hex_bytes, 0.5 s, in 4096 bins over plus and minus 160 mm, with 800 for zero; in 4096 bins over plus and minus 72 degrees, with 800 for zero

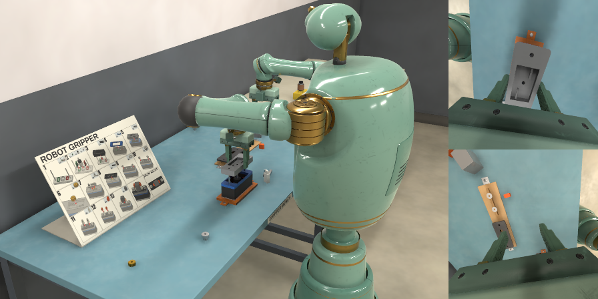R 148 663 1797, 0 100 1, 86 1 -51, 66. L 33 727 1497, 1 100 0, -86 1 51, 56. Base. Camera 845, -1 41 91, 100 2 0

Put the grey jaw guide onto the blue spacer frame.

80080080080080080067080580285F7FF8047F3999800800800
